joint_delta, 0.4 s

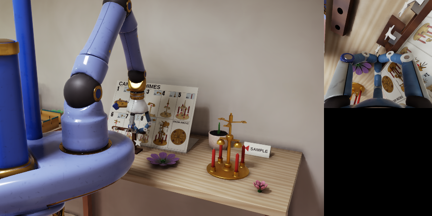R joints -36 36 4 115 -4 30 12, 383 262 100, 0 0 -100, 86 52 0, 5, tips 0 -11 132, 9 5 133, -10 5 133. Torso joints 584. Base. Camera -286 -985 598, 52 81 -27, 85 -53 1

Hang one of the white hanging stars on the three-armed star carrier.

R501486502503501511499495t500503498i495498496m506497496
